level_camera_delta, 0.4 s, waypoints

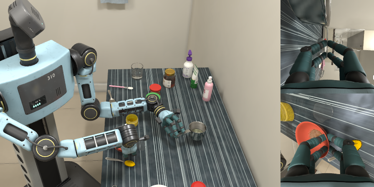R -50 1045 900, -6 89 44, 30 44 -85, 0, tips 18 -7 129, 19 5 130, -19 7 131, -19 -6 130. L 184 988 948, 52 9 -85, 5 -100 -7, 0, tips 19 6 130, 19 -6 131, -19 -6 131, -19 6 130. Camera 1080, 1 63 78, 100 -1 0

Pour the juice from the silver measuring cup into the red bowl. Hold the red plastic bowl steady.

R500500500t501524485i500464470m500462469r500537471 L419474532497538499500t500476484i500537469m500537469r500463469
